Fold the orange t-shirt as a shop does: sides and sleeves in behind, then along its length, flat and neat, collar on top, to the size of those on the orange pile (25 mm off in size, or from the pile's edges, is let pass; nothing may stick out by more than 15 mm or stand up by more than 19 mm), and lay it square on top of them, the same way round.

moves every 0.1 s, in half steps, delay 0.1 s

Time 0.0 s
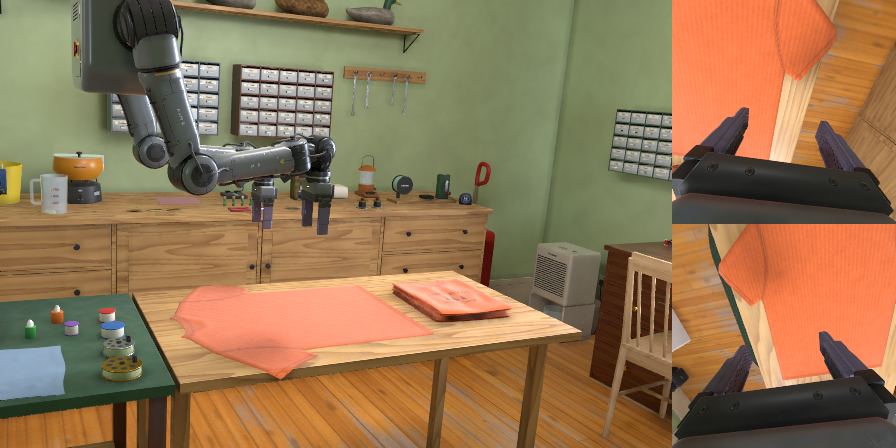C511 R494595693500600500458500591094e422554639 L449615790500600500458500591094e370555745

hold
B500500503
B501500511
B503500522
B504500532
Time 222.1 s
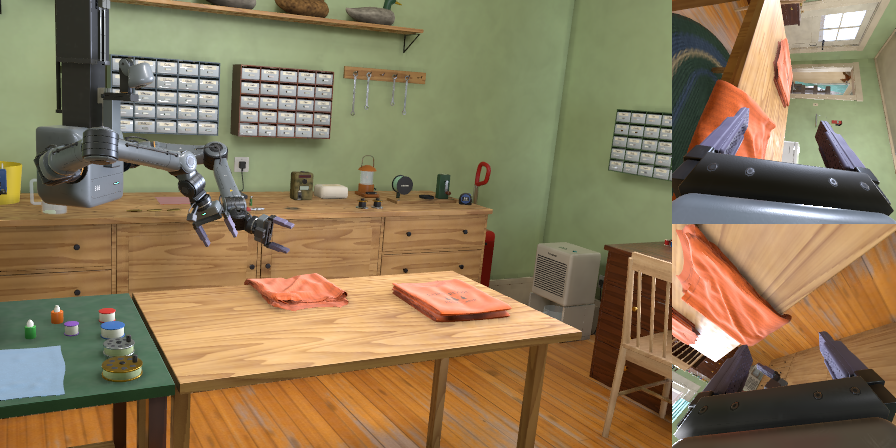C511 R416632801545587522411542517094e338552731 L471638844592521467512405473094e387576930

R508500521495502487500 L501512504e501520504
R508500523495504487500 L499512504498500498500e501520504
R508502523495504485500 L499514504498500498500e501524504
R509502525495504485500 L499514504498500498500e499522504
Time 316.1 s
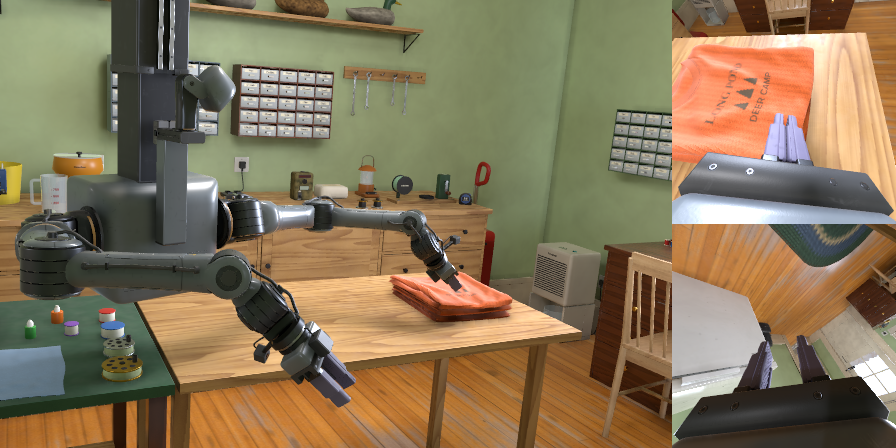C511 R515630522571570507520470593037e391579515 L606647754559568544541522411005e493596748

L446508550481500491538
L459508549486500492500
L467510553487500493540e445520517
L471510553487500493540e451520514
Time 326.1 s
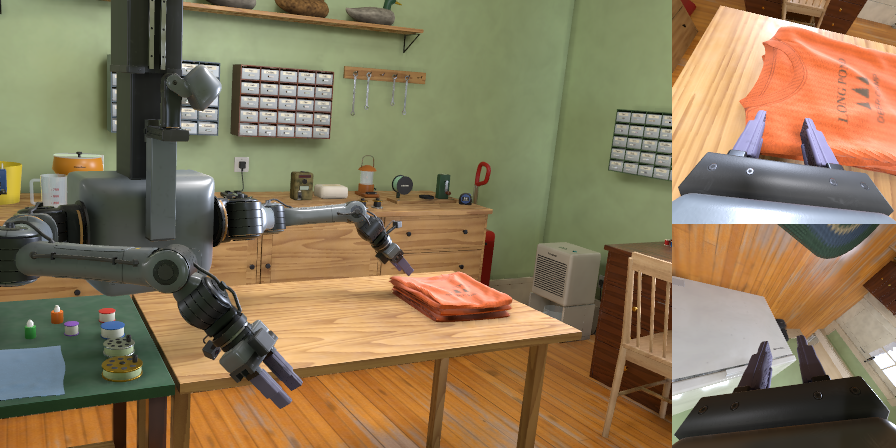C511 R491630518571570497533470590037e367580530 L574651807565570530542500409050e457604764

L512500472 B486503500
L513500471 B485503500
L513500475 B485503500
L512500472e506510497 B484503500
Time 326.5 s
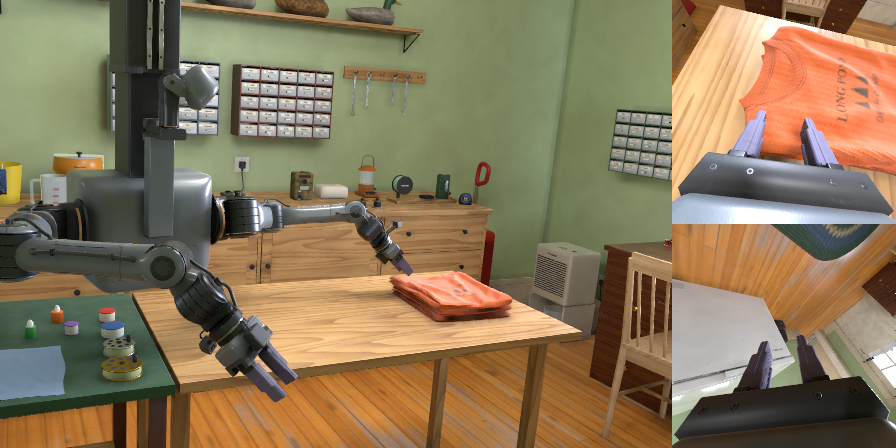C511 R488630524571570497533470590037e364580535 L574651807565570530542500409050e456604770

L513500471 B484503500
L513500471 B484503500
L514500469 B484503500
L515500467 B483503500
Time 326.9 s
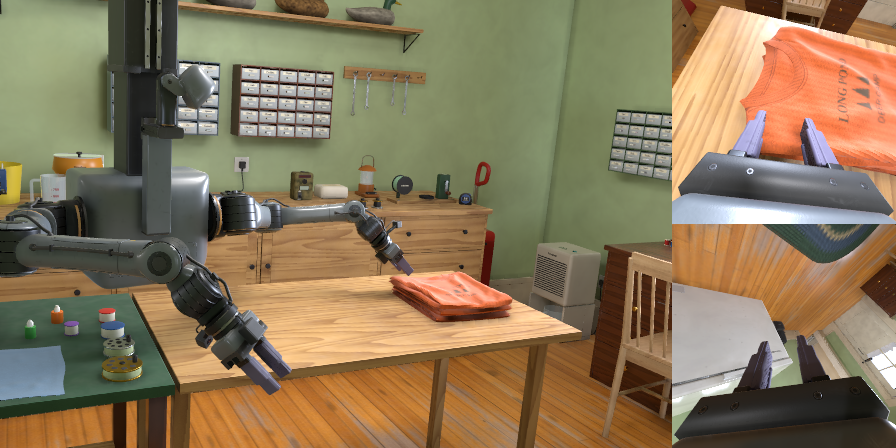C511 R485631531571570497533470590037e361579542 L574651807565570530542500409050e455605776

L514500469 B483503500
L513500471 B484503500
L513500471e511508497 B484503500
L515500467 B483503500
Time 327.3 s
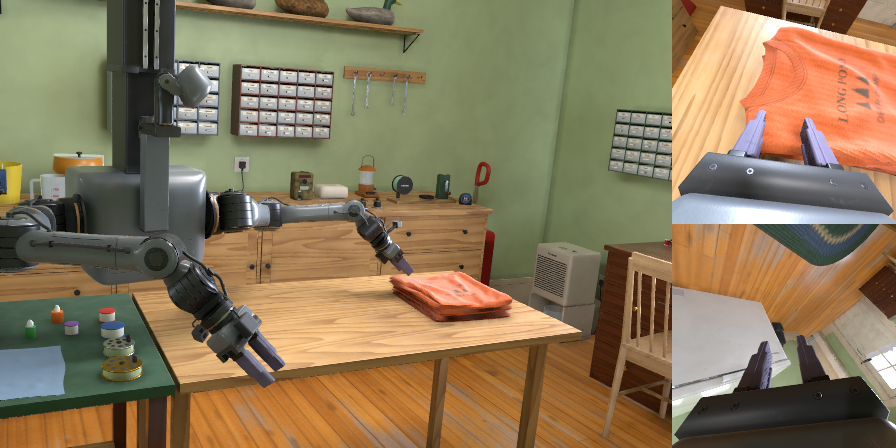C511 R482631538571570497533470589037e358579549 L574651807565570530542500409050e454605782

L514500469 B483503500
L512500472 B484503500
L513500471 B484503500
L515500467 B484502500
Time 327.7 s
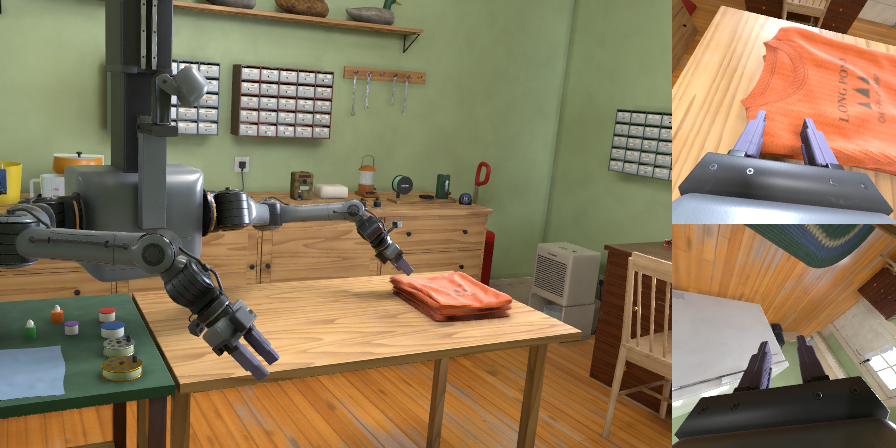C511 R479631545571570497533470589037e355580556 L574651808565570530542500409050e454606788

L513500471e514508494 B485502500
L511502474 B485503500
L514500473 B485503500
L514498473 B486503500
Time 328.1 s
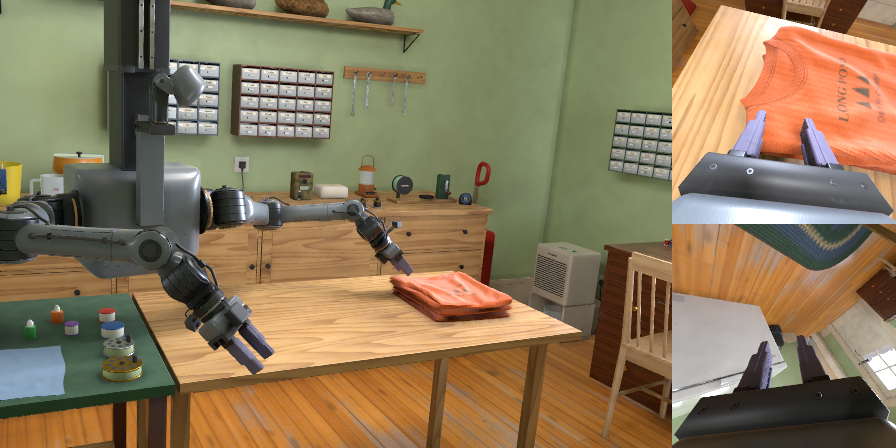C511 R476631551571570497533470590037e352579562 L573651807565570530542500409050e454607794

L511500474 B486503500
L511500474 B487502500
L510500476 B487502500
L510502476 B488502500
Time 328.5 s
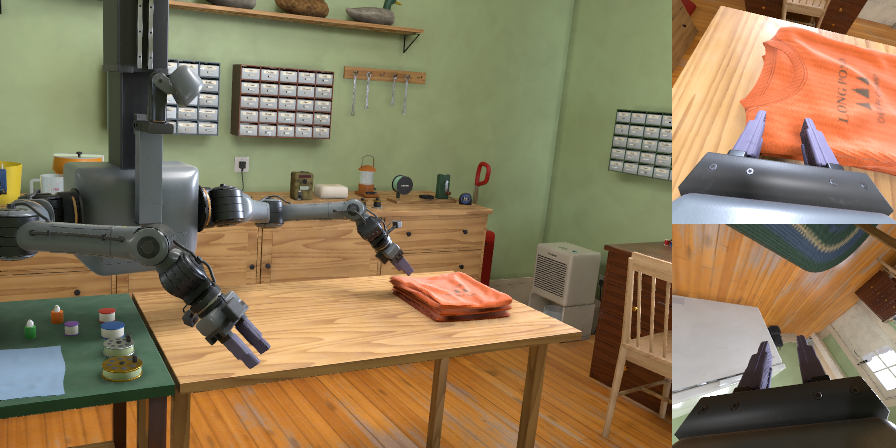C511 R473631557571570497533470589037e350579568 L574651807565570530542500409050e454607799

L508500480e509508496 B489502500
L510498480 B489502500
L510500480 B490502500
L508500484 B491502500
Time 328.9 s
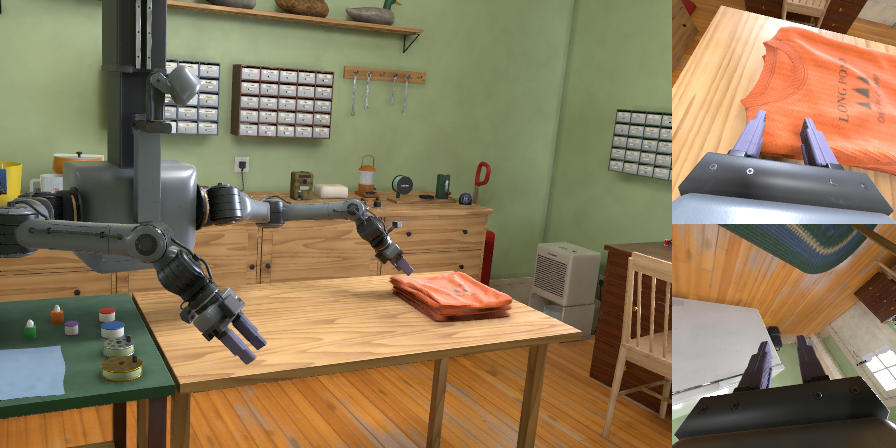C511 R471631561571570497533470590037e347579572 L574651807565570530542500409050e455607802

L506500485 B492501500
L506500485 B493501500
L505500487 B493501500
L506500489 B494501500
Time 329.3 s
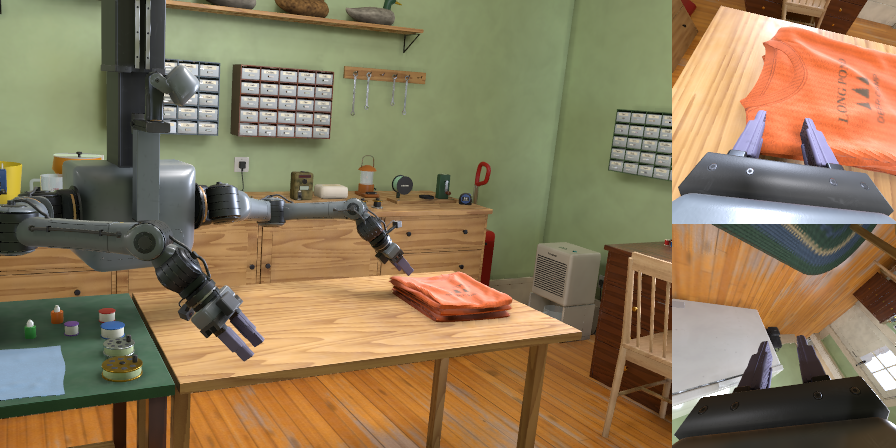C511 R469631565571570497533470589037e346579576 L574651807565570530542500409050e456607805

L505500491 B495501500
L504500493 B496501500
L504500493 B497501500
hold
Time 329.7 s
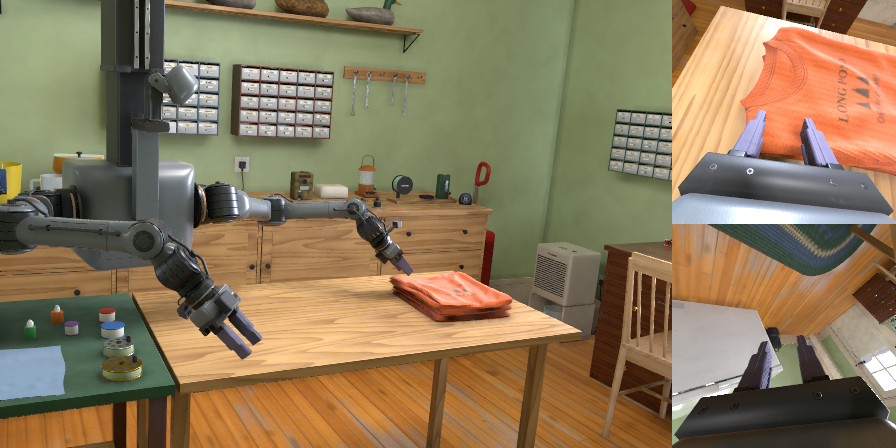C511 R469631567571570497533470589037e345579578 L574651807565570530542500409050e456606807

L501500498 B499500500
hold
hold
hold
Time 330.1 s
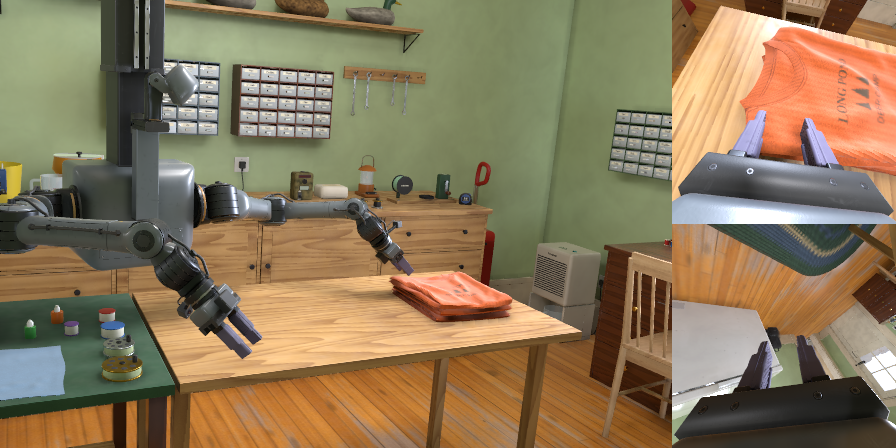C511 R468631567571570497533470590037e345579579 L574651807565570530542500409050e456606807

hold
R500502500
R500508500e500508500 L500498500e502506501
R500516500e500516500 Le502512501
R500522500e500524500 Le503518499
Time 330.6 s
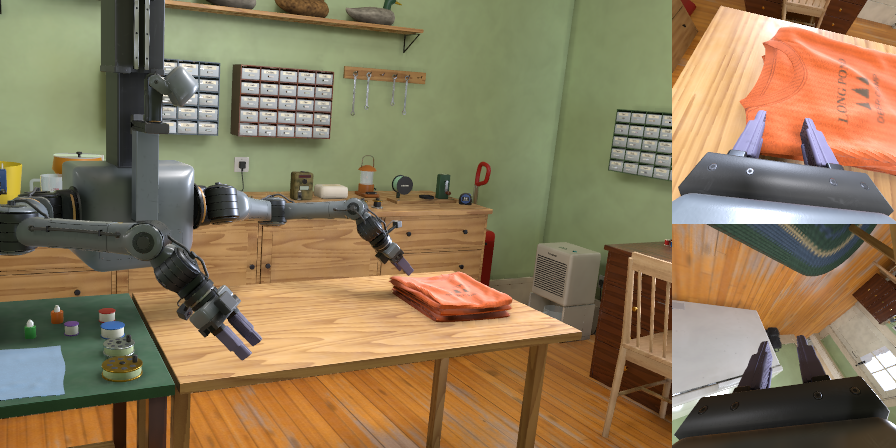C511 R468632567571570497533470589037e345580579 L574651807565570530542500409050e456607807

R500528500e500528500 Le505522498
R500534500e500534500 Le507526499
R500534500e500536500 Le507528499
R500532500e500534500 Le507526499
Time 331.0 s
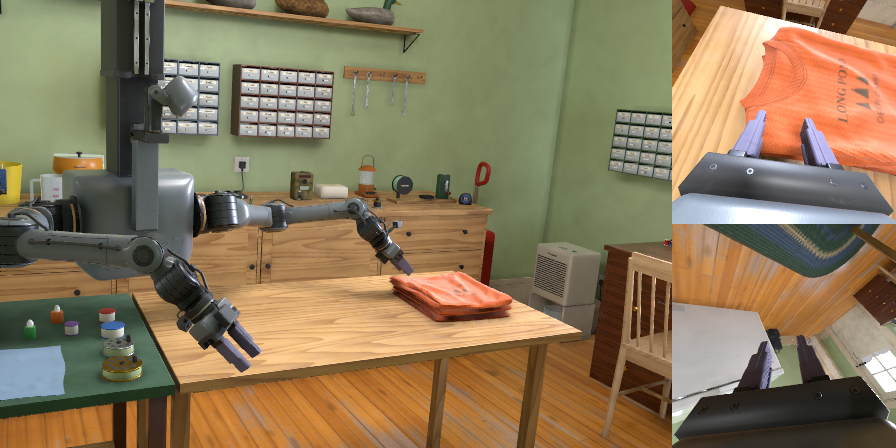C511 R468639567571570497533470589037e345587578 L574651807565570530542500409050e457612807

R500530500e500530500 L500500500e507522499
R500524500e500524500 L500502500e505518498
R500516500e500516500 Le505512498
R500508500
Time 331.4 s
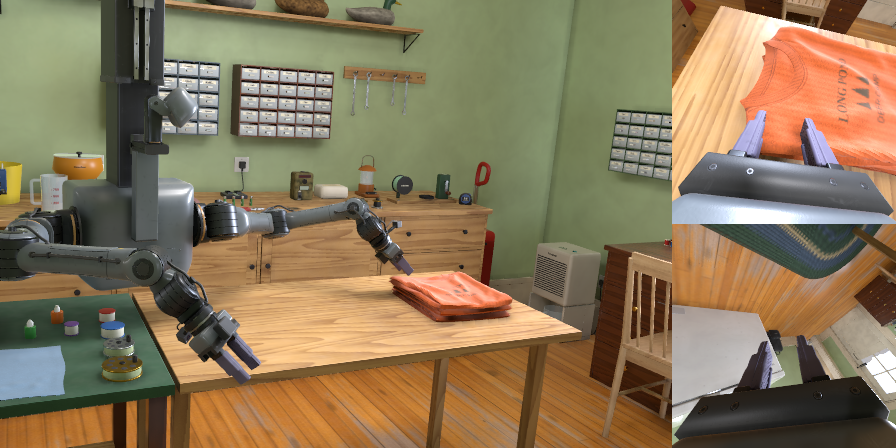C511 R468645567571570497533470590037e345593579 L574651807565570530542500409050e458617807

hold
hold
hold
hold
L505500487494500511495
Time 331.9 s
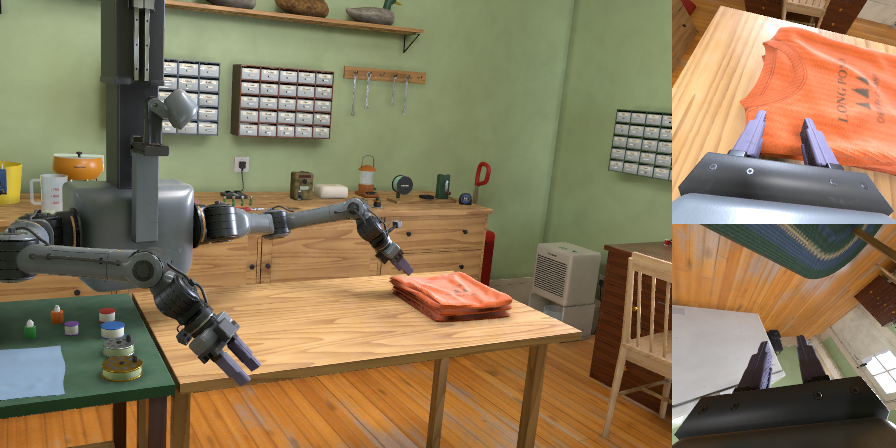C511 R468645567571570497533470589037e345594579 L574651807565570530542500409050e459617807

L508498472490500524490e557464478
L510496467488500528500e565450471
L510498467488500528485e562446467
L508498468488500528500e563446461
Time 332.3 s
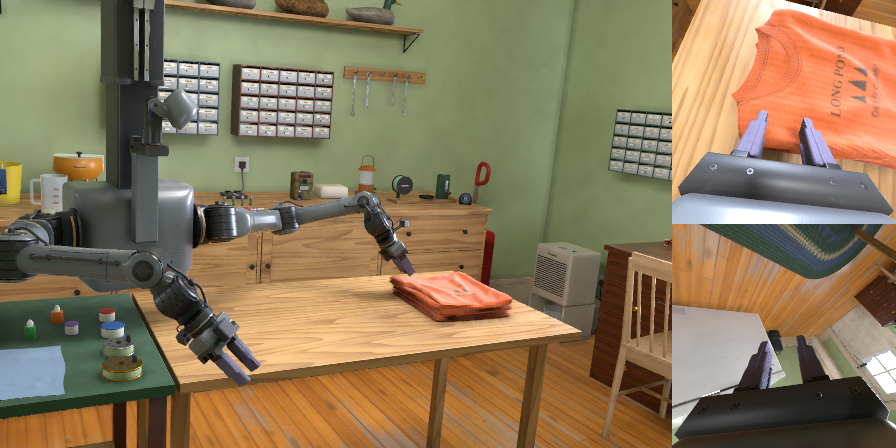C511 R468645567571570497533470589037e345594579 L575650803555580525542500409040e468611803

Re500502500 L506498467488500528496e559442456
L506500471490500524500e549442458
L508502477493500519500e538452461
L506504480493500514496e531462467
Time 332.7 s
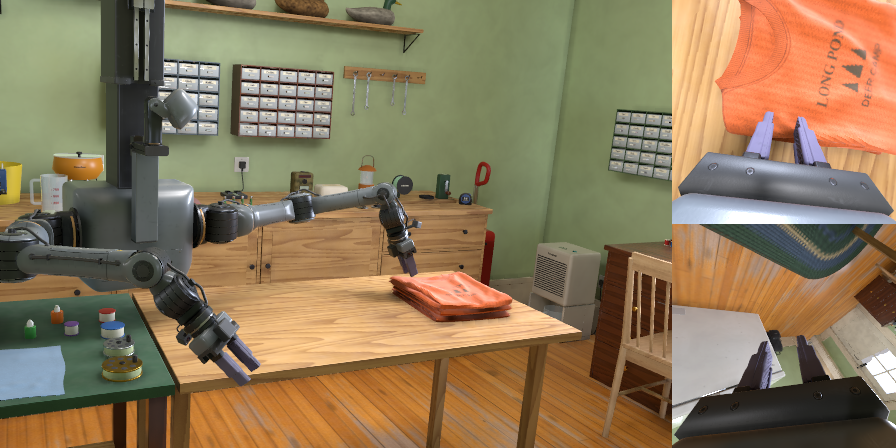C511 R468645567571570497533470590037e345594578 L577650796537591518542500409031e481598794

L502504483494500512500e531470467
L503502486496500512500e526468466
L505504487497500510500e523476469
L504502488495500509500e523480469
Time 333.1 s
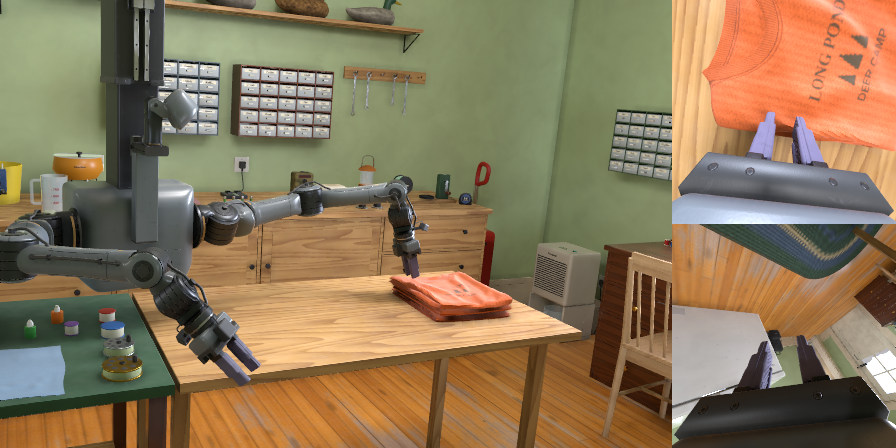C511 R468645567571570497533470589037e345595579 L578651792528595513542500409027e487591786

L503502490495500509500e525480466
L501502489497500510495e523486465
L502500492497500510500e522488462
L502502492495500509500e519486463
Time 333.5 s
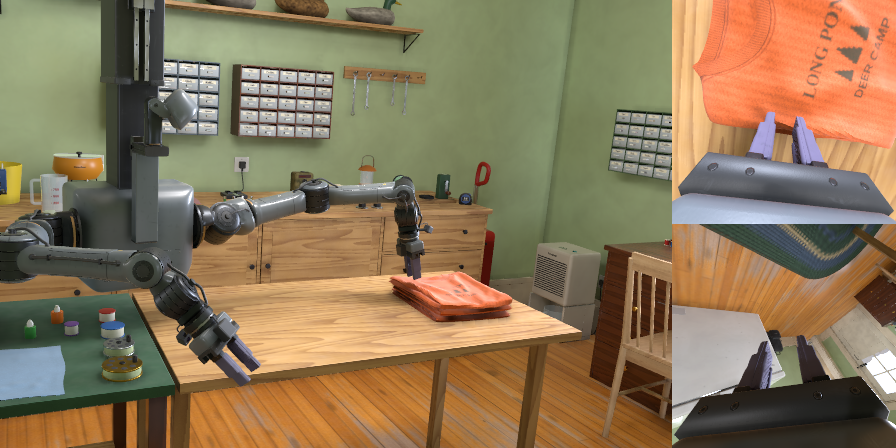C511 R468645567571570497533470589037e345594579 L579651789521597510542500409027e492587779

L503504490496500507500e522490462
L501504494498498508500
L501502494498498508500
L504500488496500507500
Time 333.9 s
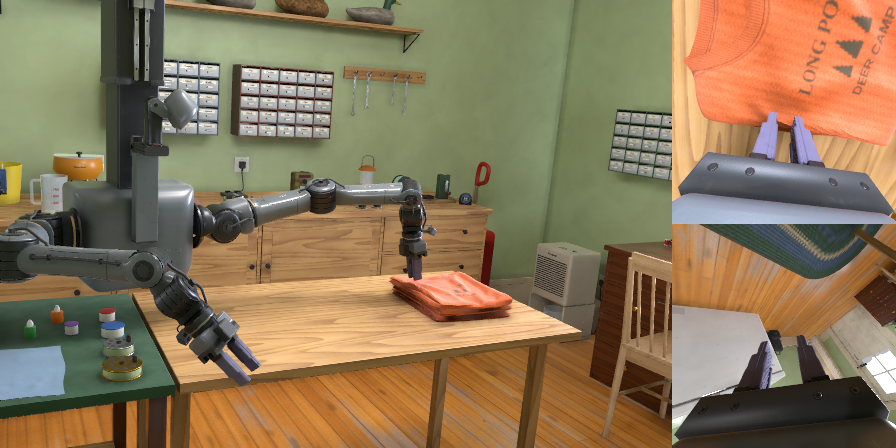C511 R468645567571570497533470589037e345594579 L579652787515599507543500410022e497584770

L504512488497502505500
L501524494
L498530499
L499530502e496504512
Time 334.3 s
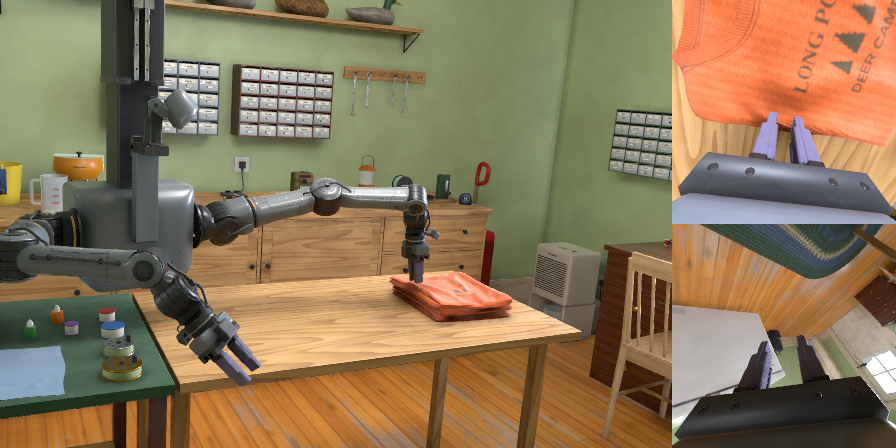C511 R468645567571570497533470590037e345594578 L580654785511599505542500409022e500584764

L501524503e494498511
L500514500
L500512500
L500512500
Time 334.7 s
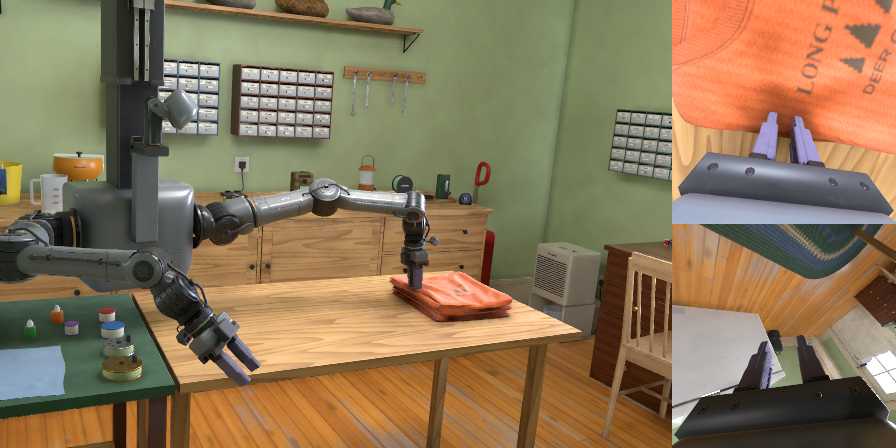C511 R468645567571570497533470590037e345594579 L579659785511599505542500409022e499585767

L500508500
hold
L500504500
hold
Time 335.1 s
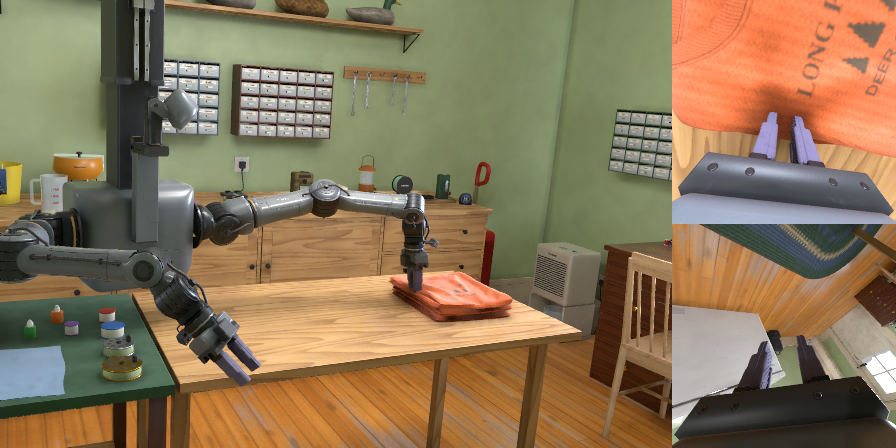C511 R468645567571570497533470589037e345594579 L580660785511599505542500409022e499586767

hold
L499486497e497480496
L499470497e498470490
L500462500e498472490
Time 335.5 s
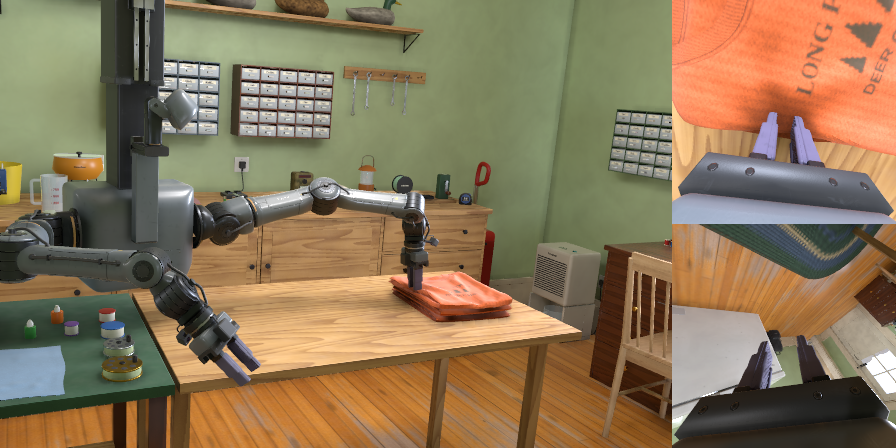C511 R468645567571570497533470589037e345594579 L579658785511599505542500409022e499584767

L502464496e497470489
L513476475
L522492453
L528500442
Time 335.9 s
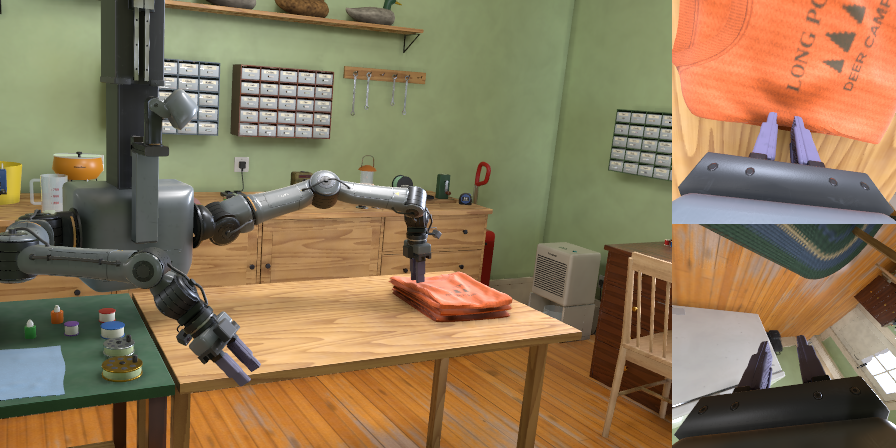C511 R468646568571570497533470589037e345594579 L581652782511599505542500409022e499578763

L526502446
L515514467
L506524489
L499530502
